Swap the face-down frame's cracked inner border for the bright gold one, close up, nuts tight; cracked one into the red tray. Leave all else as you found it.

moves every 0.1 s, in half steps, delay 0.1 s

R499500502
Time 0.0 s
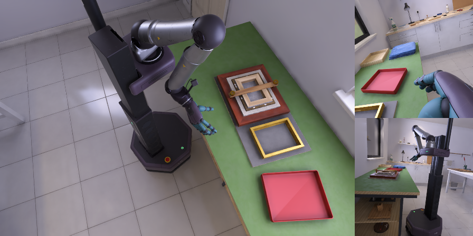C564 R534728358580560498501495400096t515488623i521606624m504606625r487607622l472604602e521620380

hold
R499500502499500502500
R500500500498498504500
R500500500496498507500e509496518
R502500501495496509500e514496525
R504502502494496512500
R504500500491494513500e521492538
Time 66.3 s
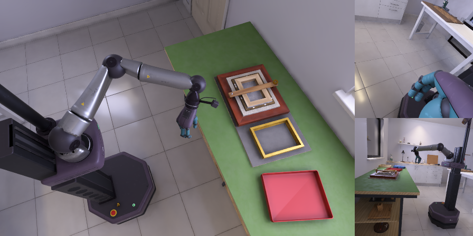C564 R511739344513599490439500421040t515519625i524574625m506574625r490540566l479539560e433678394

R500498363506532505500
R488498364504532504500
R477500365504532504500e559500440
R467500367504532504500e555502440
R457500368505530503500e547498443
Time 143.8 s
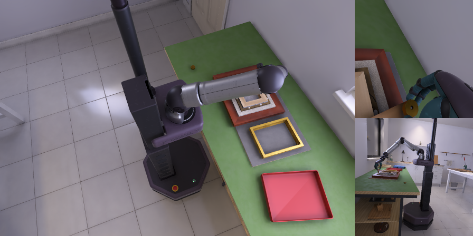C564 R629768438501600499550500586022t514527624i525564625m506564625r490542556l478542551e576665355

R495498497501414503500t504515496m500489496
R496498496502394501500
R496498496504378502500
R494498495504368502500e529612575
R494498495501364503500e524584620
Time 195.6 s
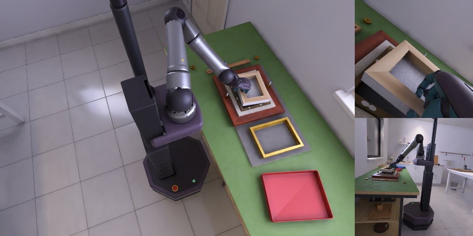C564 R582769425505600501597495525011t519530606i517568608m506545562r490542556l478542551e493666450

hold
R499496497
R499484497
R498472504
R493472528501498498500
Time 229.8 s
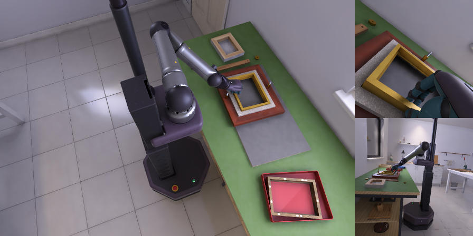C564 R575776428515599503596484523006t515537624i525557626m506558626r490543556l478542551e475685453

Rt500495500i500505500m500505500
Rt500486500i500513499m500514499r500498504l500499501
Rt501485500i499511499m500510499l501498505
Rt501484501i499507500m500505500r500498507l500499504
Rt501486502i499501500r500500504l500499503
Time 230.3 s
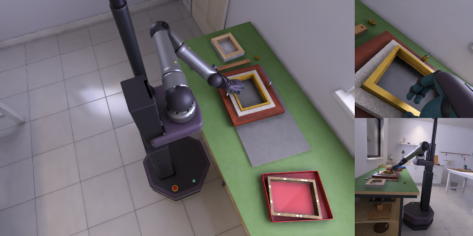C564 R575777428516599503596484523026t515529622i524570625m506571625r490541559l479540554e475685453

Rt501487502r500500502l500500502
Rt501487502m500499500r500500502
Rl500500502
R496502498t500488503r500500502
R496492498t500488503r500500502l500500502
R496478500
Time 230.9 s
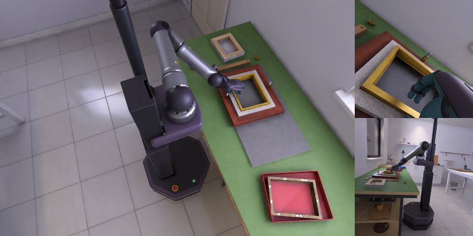C564 R575776428515599503596484523031t515524624i524570625m506569625r490541564l478540558e475684452

R495464515504498502500l501500501
R494456538507498504500t500503500
R492464570512498506500t500509499l501499501e496424478
R489478597516496508500t500509499e497432479
R484490615520496510500t500506499e501444480
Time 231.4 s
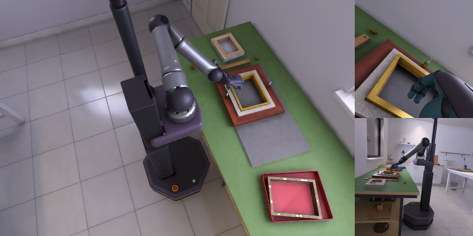C564 R574769437513599508596486523034t515520625i524570625m506569625r490541566l479539560e475671449

R483494622521496511500e511450483
R482498623521496513500e515460488
R485500622521496513500
R484502624521496513500
R484502624523498512500
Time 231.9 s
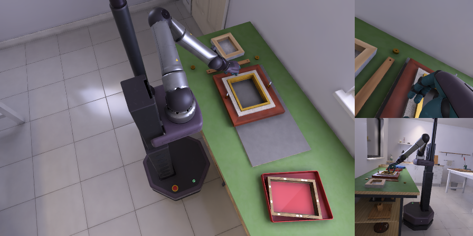C564 R570769464504597523597490524031t515524625i524570625m506569625r490541566l479539560e478662446

R482502623523498512500e524494501
R483502622521498511500e522502505
R483504622521498511500e528506507
R483506622521498513500e531510509
R483508622522498514500e534518513
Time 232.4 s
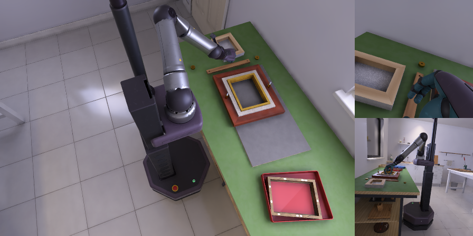C564 R566770492495592538597495525031t515524625i524570625m506569625r490541566l479539560e485661447

R483508622521498511500
R483512617521498511500
R484520606520498510500
R490532573
R494542538507500504500
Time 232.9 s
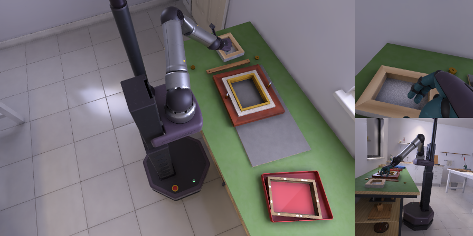C564 R563773518487585551597500526031t515524625i524570625m506569625r490541566l479539560e491668451

R496534512
R497518501
hold
hold
hold
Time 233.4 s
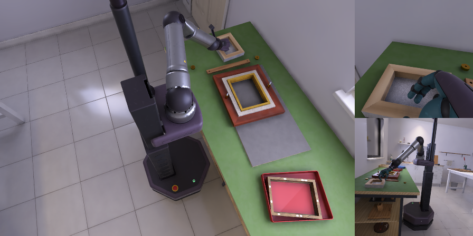C564 R562778521486584552597500526031t515524625i524570625m506569625r490541566l479539560e491673452

R499498497500496500500
R501498498500492500500
R502498496500486500500
R503498499502484501500e522498500
R501498498500484500500
R501498498500488500500
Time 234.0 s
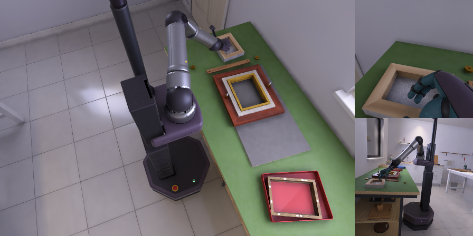C564 R563778521482584551594500533031t515524625i524570625m506569625r490541566l479539560e495672452

R501498498500492500500
hold
hold
hold
hold
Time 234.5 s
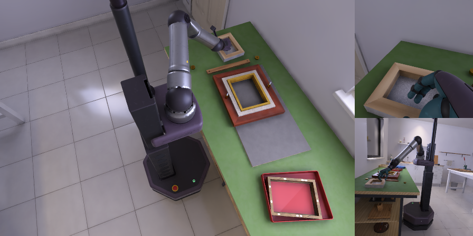C564 R563778521479584550593500538031t515524625i524570625m506569625r490541566l479539560e497672452

hold
R499496497
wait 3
R497508496t500494500i500506500m500506500
R497520496
R497530496
R497536496i500501500
R498530499
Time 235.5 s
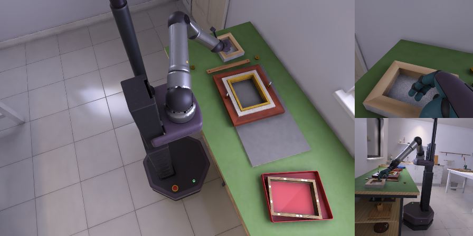C564 R563782521479584550593500538042t515518625i524575625m506575625r490541566l479539560e496676453

R499524497
R499512497
hold
hold
hold
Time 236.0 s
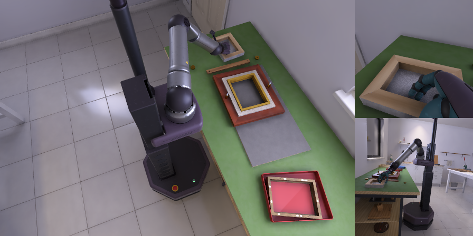C564 R563786521479584550593500537042t515518625i524575625m506575625r490541566l479539560e496679454

Rt500506500i500495500m500495500
hold
Rt500506500i500495500m500495500
Rt500505500i500495500m500495500
Rt500504500i500495500m500495500
Rt499505500i500494500m500495500
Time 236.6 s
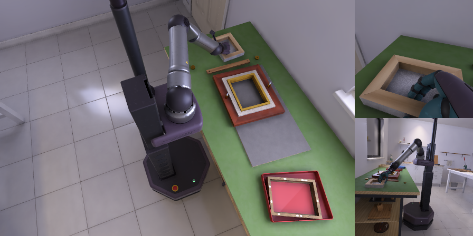C564 R563786521479584550593500538028t516525625i524568626m506568625r490541566l479539560e496679454

Rt499500500i500494500m500495500
Rt500507498i499497499m500497499l500500499
Rt502519494i498492497m499492496r500500498l500500498
Rt503531489i498488495m499488494r500500497l501500497
R499496497501500498500t503532488i498486495m499486494
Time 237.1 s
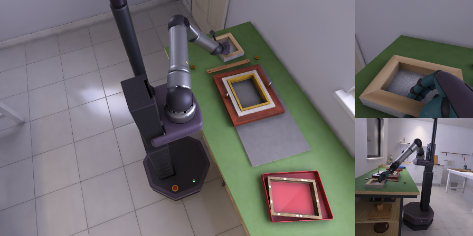C564 R562786521479584550593500538023t515527624i523565625m506565625r490541564l479539558e496679454

R499494497503500495500i498485495r500500497l501500497
R499486497504500493500t504531488r500500497
R496478498504500493500l500500498
R499464497504500493500r500500497l500500498
R498452499e483476494
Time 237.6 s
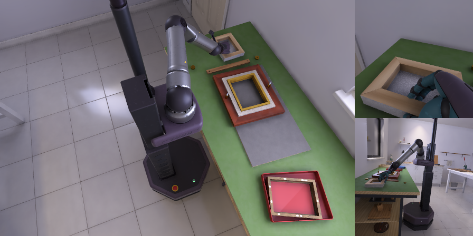C564 R562783521483584551593496538022t516529624i523566626m506565625r490540560l479539554e492679454

R499448497t501529489i498483495m500485494r500501497l500501498
R500452496
R499464497
Ri499483494r499501498l500501499
hold
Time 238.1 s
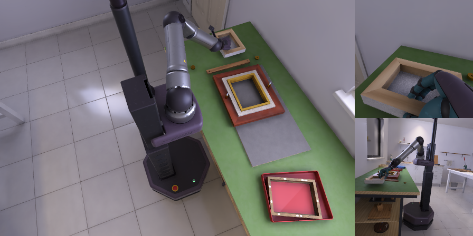C564 R562775521483584552593495538022t516529624i523566626m506565626r490541557l479540552e491672452

hold
R500480496m499485493r500501499l500501499
R501468489
R506462465501502498500
R512466437e485476490
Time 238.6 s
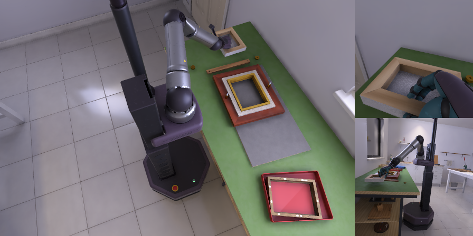C564 R563771519484584552593495537022t516529624i524566626m506565626r490543556l478542551e492668451

R519472404504504497500e482478491
R521476383504504497500e487480491
R526478370504504497500e495484493
R527480363504504497500e503488495
R526482361504504497500e511492496
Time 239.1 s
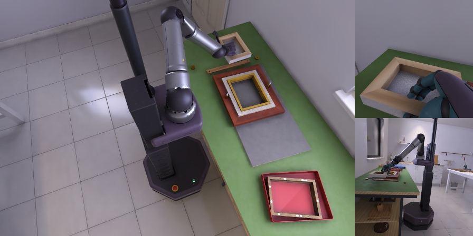C564 R568767495486583554594493535022t516529624i524566626m506565626r490543556l478542551e490664449

R527482359504504497500e521496499
R527484359502504496500e530500502
R527484359502504496500e544504502
R527486359502504496500t500529489e554510505
R527486359504504497500e565516504
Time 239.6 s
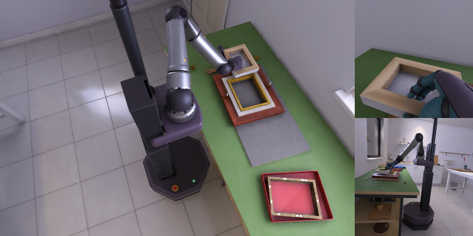C564 R574764465490582556594491531022t516529624i524566626m506565626r490543556l478542551e497664449

R526488361504504497500e577524503
R526490361504504497500e589530502
R527492363504504497500e599536499
R525496371504504497500e607542492
R519508391504504497500e598546492
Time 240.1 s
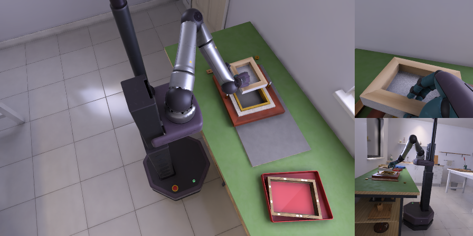C564 R580762436493581558595488528022t515529624i524566626m506565626r490543556l478542551e516670449

R513518417e583548491
R507528450e556546495
R504530475
R500522491
hold
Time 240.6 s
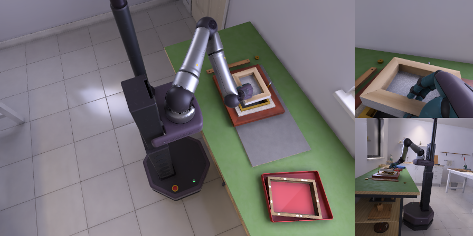C564 R582767426494581559595488527022t515529624i524566626m506565626r490543556l478542551e528679448

R499502497
hold
hold
hold
R500498500500504500500
R500498500499506502500
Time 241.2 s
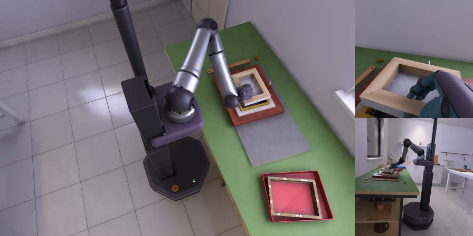C564 R582768426494581558596488527022t515529624i524566626m506565626r490543556l478542551e528679448

R500504500501506498500
R497512496502504496500
R497520496503502495500
R497520496505500494500
R495516493
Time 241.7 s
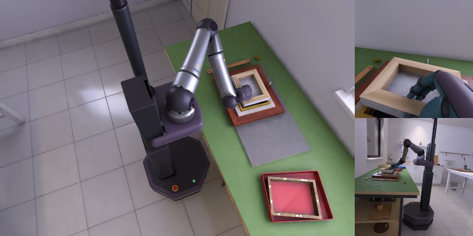C564 R582771426497580560596486524022t515529624i524566626m506565626r490543556l478542551e529681448

R493508487
R490504484
R489502481500500500500
R491502482
R496500487497500501500e499508502
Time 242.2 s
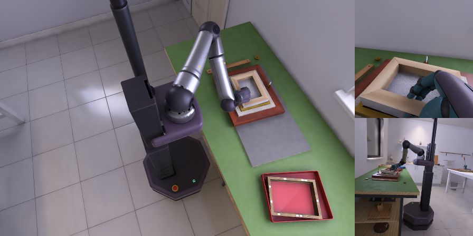C564 R580772424497580560596485524022t515529624i524566626m506565626r490543556l478542551e532684448

R496502494495500502500e488504505
R497506496491500500500
R498508499490500502500
R499506502489500504500t500528490i497482494
R499504502490502506500
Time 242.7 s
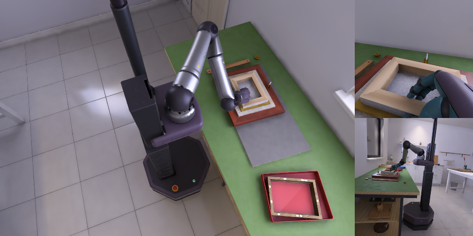C564 R580774424496583556596488525022t515529624i524566626m506566626r490543556l478542551e529684449

R501504503492502507500
R502504501495500509500
R504504502497500510500
R506506501
R506508501502500505500
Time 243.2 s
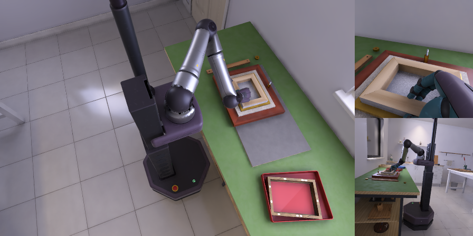C564 R581775424490585553597496525022t515528624i524565626m506565626r490543556l478542551e528681449

hold
hold
hold
R501498498501500498500
hold
hold
